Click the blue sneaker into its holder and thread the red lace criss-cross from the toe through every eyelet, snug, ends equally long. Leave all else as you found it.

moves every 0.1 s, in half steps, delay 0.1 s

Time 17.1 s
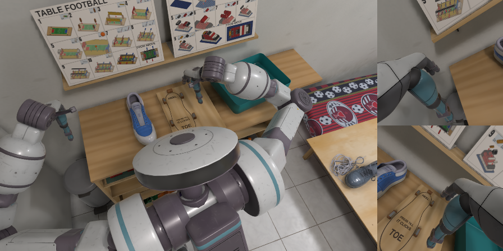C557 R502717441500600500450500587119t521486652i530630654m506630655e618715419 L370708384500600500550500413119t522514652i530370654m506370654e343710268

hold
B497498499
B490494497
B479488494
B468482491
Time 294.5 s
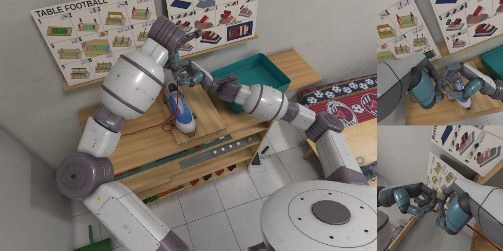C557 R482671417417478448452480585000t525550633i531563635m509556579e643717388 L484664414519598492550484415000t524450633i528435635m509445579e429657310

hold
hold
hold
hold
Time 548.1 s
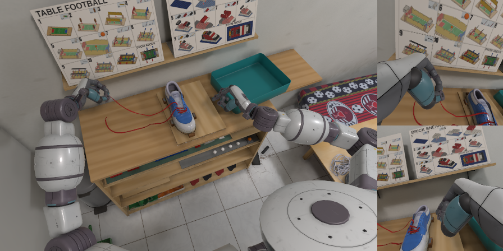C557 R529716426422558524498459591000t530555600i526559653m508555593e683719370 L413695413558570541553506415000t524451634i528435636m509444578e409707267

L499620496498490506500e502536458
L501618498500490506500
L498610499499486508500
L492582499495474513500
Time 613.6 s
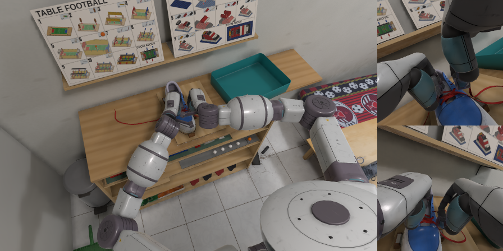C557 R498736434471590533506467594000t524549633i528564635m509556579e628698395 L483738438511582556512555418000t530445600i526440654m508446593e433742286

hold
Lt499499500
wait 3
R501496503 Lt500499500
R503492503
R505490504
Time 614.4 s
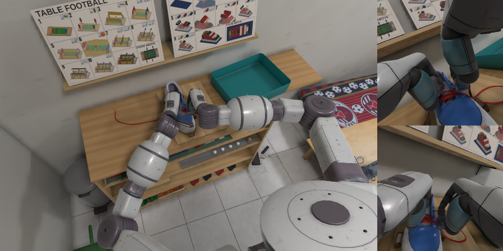C557 R498736434471590533506467594000t524549633i528564635m509556579e628698395 L483738438511582556512555418000t529445600i526440654m508446593e433742286

R503490503
R503490503e504488501
R503490503 Lt501499500
hold
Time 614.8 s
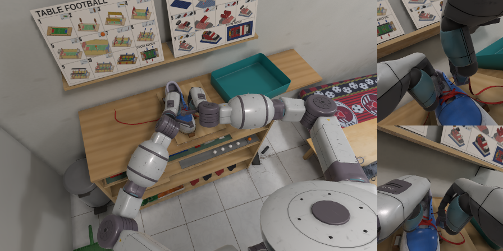C557 R499734435471590533506467594000t524549633i528564635m509556579e629697395 L483738438511582556512555418000t529445600i526440654m508446593e433742286

hold
hold
R498502499
R494502498
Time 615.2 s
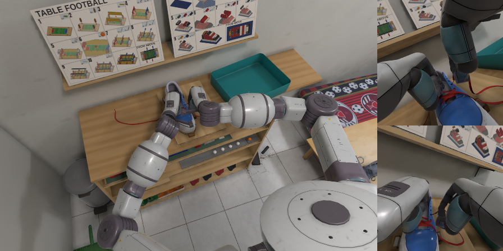C557 R499733435471590533506467594000t524549633i528564635m509556579e629696395 L483738438511582556512555418000t530445600i526440654m508446593e433742285

R492506499 Lt500499500
R492506499
hold
hold
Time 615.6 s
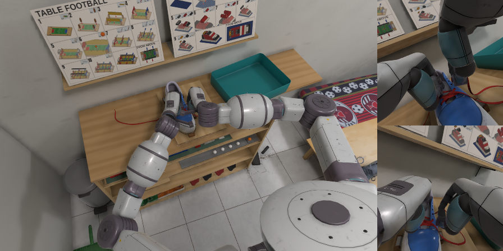C557 R498734435471590533506467594000t524549633i528564635m509556579e628697395 L483738438511582556512555418000t530445600i526440654m508446593e433742285

hold
hold
R498506499500500506500
R498510499500500513500
R503512499498500516500
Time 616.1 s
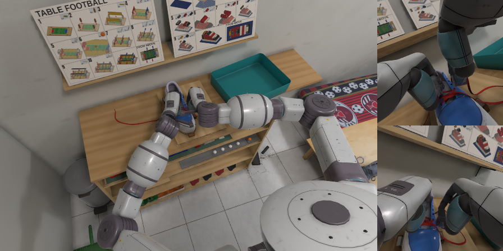C557 R498734434470589533507468594000t524549633i528564635m509556579e628697395 L483738438511582556512555418000t530445600i526440654m508446593e433742285

R503508499498500516500
R502506501500500511500
hold
hold
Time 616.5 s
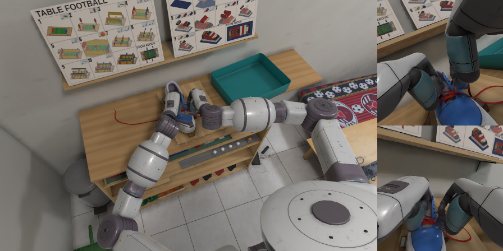C557 R498736434461586532510469595000t524549633i528564635m509556579e632702394 L483738438511582556512555418000t530445600i526440654m508446593e433742285

hold
R504502506499504508500e506500500
R507504509497506514500
R509508510497508520500
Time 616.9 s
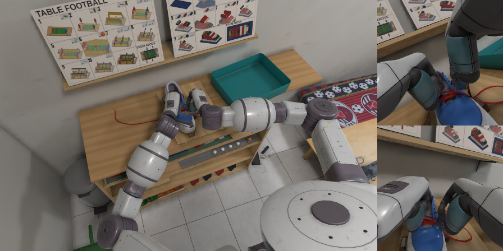C557 R498736434459585533511469594000t524549633i528564635m509556579e632702394 L483738438511582556512555418000t530445600i526440654m508446593e433742286

R506510506496510522500
R505514504494514528500
R502512501495516532500
R501514498496514530500e507538487
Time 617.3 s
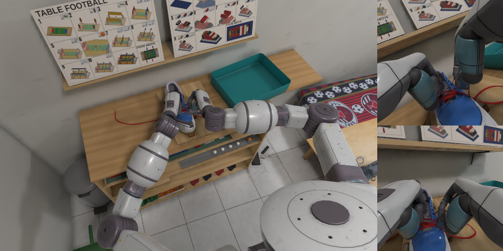C557 R499737436448579534523475594000t524549633i528564635m509556579e635708392 L483738438511582556512555418000t530445600i526440654m508446593e433742286

R499512497498512525500e503528491
R498508499497510520500
R498508499496508516500
R500504500499506510500
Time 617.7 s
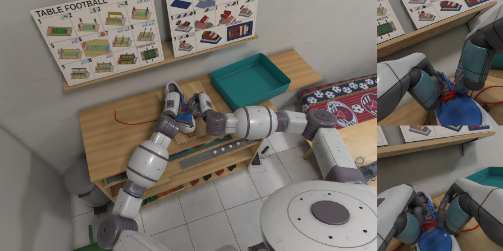C557 R498739436437569537536483592000t524549633i528564635m509556579e636715390 L483738438511582556512555418000t530445600i526440654m508446593e433742286

R500502500
hold
hold
hold
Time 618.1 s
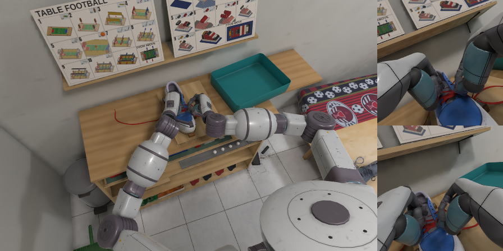C557 R498740435435566538539485591000t524549633i528564635m509556579e636717389 L483738438511582556512555418000t530445600i526440654m508446593e433742286

hold
R500504500503498514500
R499508502509496529500
R499514502509496533500e533540480 Lt500500501
R497510501509496529500
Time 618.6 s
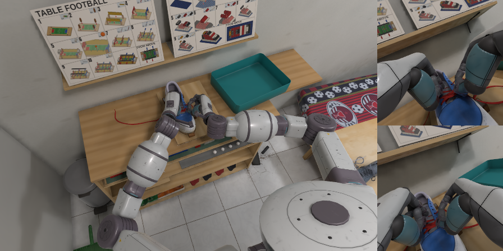C557 R498740436429559539539486591000t524549633i528564635m509556579e639721388 L483738438511582556512555418000t530445600i526440654m508446593e433742286

R497508501507496522500
R497506501503498514500
R497502501502498507500
hold
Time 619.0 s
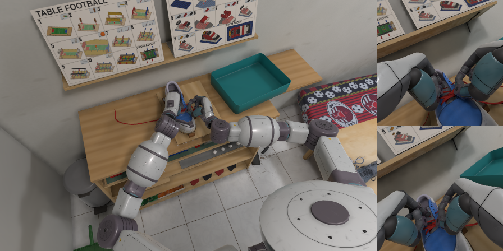C557 R497741436420545540539488591000t524549633i528564635m509556579e643726385 L483738438511582556512555418000t530445600i526440654m508446593e433742286

hold
hold
R497500503494492498500
R495498507489484494500 Lt500499500
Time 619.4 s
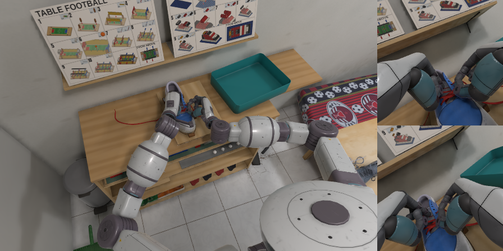C557 R496741436419544539538489592000t524549633i528564635m509556579e643727384 L483738438511582556512555418000t530445600i526440654m508446593e433742286

R495496509489486494500
R496498505493490495500
R497498501496494499500
hold
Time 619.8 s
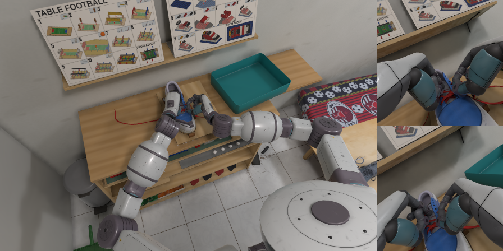C557 R495741437418549529529493595000t524549633i528564635m509556579e645723386 L483738438511582556512555418000t530445600i526440654m508446593e433743286

hold
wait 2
R501502498
R501502496e501492503
R501502496e501492503 L500498500
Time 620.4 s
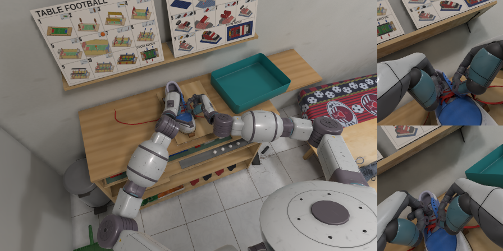C557 R495741436417549528529494596000t524549633i528564635m509556579e645722386 L483738438511582556512555418000t530445600i526440654m508446593e433743286

Re500496500 L500492500
R500504500499500497500 L501490498
R500500500 L501488498
R501500498 L501490496
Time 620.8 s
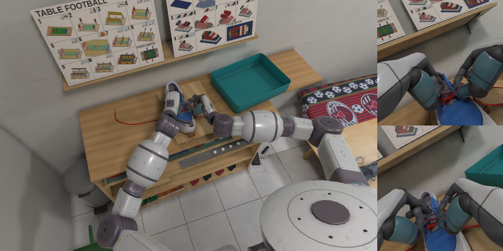C557 R496741436418550528529494596000t524549633i528564635m509556579e646721386 L484736437511582557512555418000t530445600i526440654m508446593e433742286

R503498499 L501488496t500499500
R504500499 L501488496t501500500
R504500499 L501488496t501500500
L501488496t499500500
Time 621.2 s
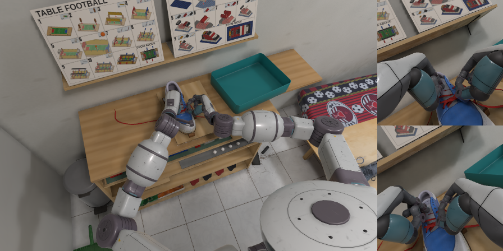C557 R496741436418550528529494596000t524549633i528564635m509556579e646721386 L484734437511582557512555418000t530445600i526440654m508446593e432741286

L501488496t499500500
L501492496
hold
L500500500
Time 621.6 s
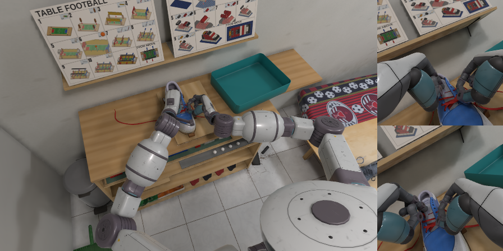C557 R496741436418550528529494596000t524549633i528564635m509556579e646721386 L484732436511582557512555418000t529446600i526440654m508446593e432740286

hold
L500498500
L503480492
L500462483
L480460472
L458472462
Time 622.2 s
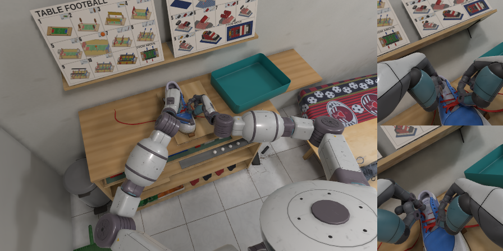C557 R496741436418550528529494596000t524549633i528564635m509556579e646721386 L484728434511582557512555418000t529446600i526440654m508446593e431739286

L450490456506494496500e470498442
L457504455514486490500e485524435
L478522460523476483500e508554435
R502498501 L498530463533466478500e531576439
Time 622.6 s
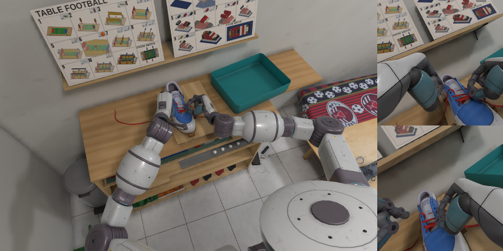C557 R496741436418550528529494596000t524549633i528564635m509556579e646721386 L475725426510579561518559421000t529446600i526440654m508446593e426739275

L514536467539462476500e559600449
L518534468541462474500e596626458
L519536471541462474500
L520538469541460474500
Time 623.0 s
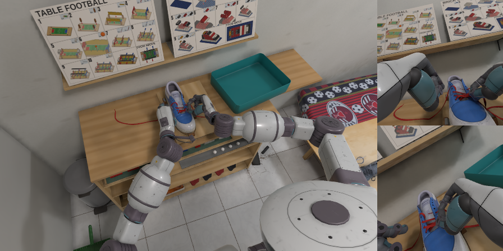C557 R497741436418550528529494596000t524549633i528564635m509556579e647721386 L476730419505560580546570445000t529446600i526440654m508446593e436758264

L515530476533466480500
L508516488
hold
L499502502502498501500
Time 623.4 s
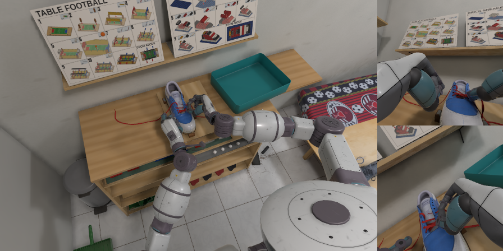C557 R497741436418550528529494596000t524549633i528564635m509556579e646721386 L477735415494542591565571471000t529446600i526440654m508446593e462780259

hold
hold
hold
hold
